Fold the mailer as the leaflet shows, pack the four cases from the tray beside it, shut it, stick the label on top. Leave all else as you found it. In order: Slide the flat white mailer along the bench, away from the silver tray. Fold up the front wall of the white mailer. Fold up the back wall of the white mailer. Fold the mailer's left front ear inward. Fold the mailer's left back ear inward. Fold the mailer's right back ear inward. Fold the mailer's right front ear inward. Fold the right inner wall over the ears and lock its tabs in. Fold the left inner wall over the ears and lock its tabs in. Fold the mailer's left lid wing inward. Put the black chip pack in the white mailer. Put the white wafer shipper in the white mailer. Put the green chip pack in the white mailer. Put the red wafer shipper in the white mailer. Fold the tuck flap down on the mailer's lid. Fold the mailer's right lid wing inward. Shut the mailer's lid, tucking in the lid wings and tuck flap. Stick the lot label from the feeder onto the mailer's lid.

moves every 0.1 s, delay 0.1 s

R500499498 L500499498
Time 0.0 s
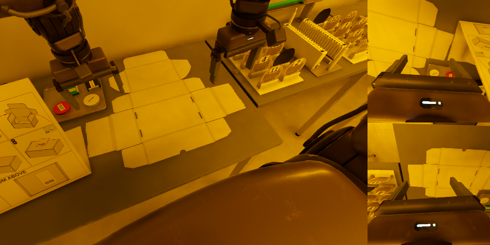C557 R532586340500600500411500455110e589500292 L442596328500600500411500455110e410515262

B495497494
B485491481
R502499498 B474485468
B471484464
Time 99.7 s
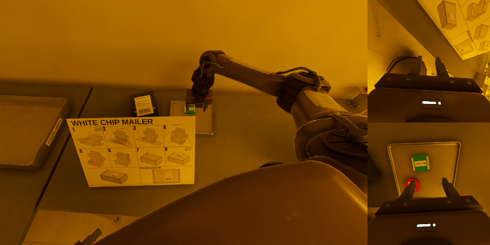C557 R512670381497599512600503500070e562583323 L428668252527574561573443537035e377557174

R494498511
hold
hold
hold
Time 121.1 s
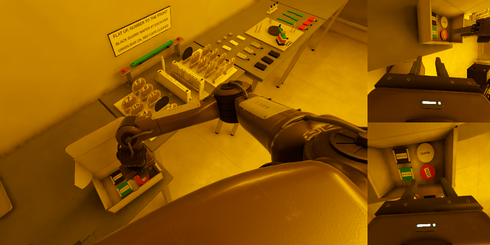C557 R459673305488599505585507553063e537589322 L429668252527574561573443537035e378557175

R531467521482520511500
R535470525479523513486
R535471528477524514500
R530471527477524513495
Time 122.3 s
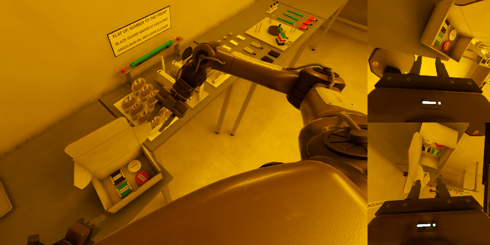C557 R472630332434557450569519431042e575581319 L432669262519586548526449582035e375564183

R474476512476513499500e475503509 L508500519482468485500
R470487512484508499500e472497511 L508500519481468484500
R468499512493504500500e468496512 L508500518481468484500
R475504508 L509501518482469485500
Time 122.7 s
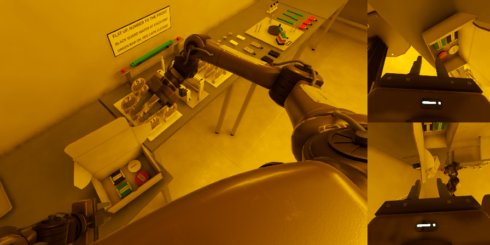C557 R459624338428543446559499419042e564580323 L435669271521593532473474593035e373572198

L510503518482470485500e502513538
R500500498 L511510515486477488500e504513533
R502499498501500500500 L512521510493488494500
L510522504
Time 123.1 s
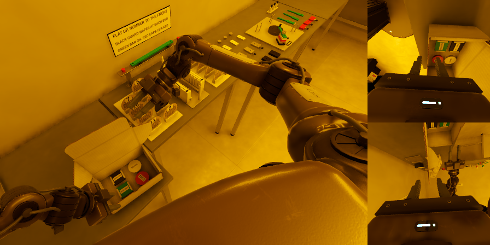C557 R456624338428544447559499419042e561580324 L440674277527594520442499581035e376578211

R501499498 L504510501500499500500
L500502500
hold
L500499499500500500500
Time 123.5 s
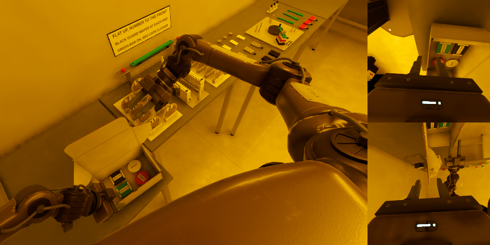C557 R456624338428544447559499419042e561580324 L441677278527594521441500581035e377580212

R498501497 L501502499
R493504493 L502507501
R488507489 L503512501
R483509486500501500500 L503515502
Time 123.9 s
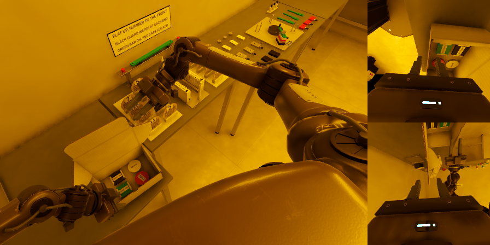C557 R453626336428544447559499419042e559582323 L441680279527594520441500581035e377582213

R483510486 L502516502
R486508487 L502514502
R491505491500500500460 L502509500500500500465
R496501496500500500460 L502503499
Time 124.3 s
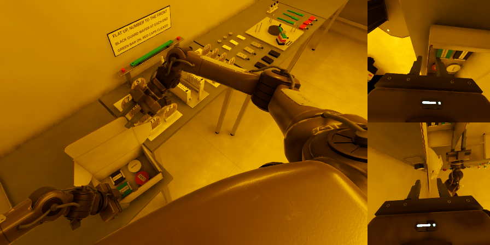C557 R446630331427544447559499419042e556585322 L442686280528594520441500581035e380585215

R501499499500500500460
hold
R501499499500500500460
hold
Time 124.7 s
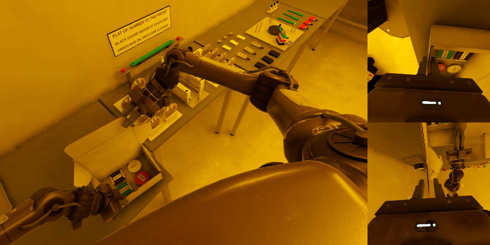C557 R446630331427544447559499419010e556585322 L442686280527594520441500581002e379585215

hold
hold
R502499497505500503500 L500502499
R505500494512500509500 L500505499
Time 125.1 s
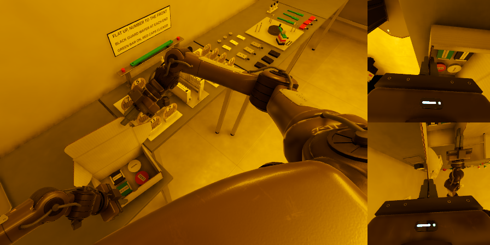C557 R446630331427544448559502419002e558586322 L442686280528594520441500581002e380585215

R507502491520500515500 L501506499
R509504490528501521500
R509506489533501524500
R509509490534500525500 L501507498
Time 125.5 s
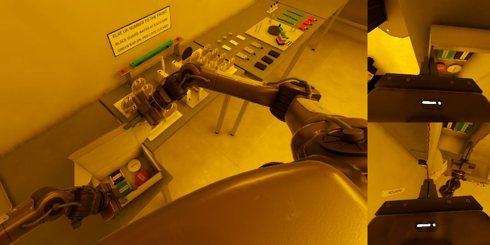C557 R449632327415539464551549429002e574590315 L442687281527594521441499581002e379585216

R507511491534500526500
R506513493533500526500
R505515494533500525500
R503516496533500525500
